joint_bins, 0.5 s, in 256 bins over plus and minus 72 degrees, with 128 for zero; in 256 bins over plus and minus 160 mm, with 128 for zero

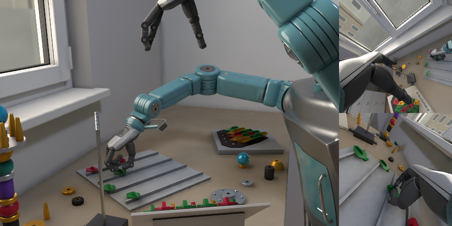R joints 122 36 -109 82 92 -36 18, 715 -137 21, 5 11 -99, 84 53 10, 3, tips 18 33 106, 19 59 108, 6 43 74. L joints 159 16 -80 66 94 -105 52, 561 87 416, 0 0 -100, -100 0 0, 96, tips 15 12 123, 21 -106 124, 4 -106 125. Torso joints 82. Base. Camera 618 846 464, -5 -96 -26, -100 6 -1

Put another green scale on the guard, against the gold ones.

128 128 128 128 127 128 129 0 128 131 128 129 123 128 128 128 128 128 128 128 128 128 128 128 255 128 128 128 128 128 128 128 128 128 128 128 128 128
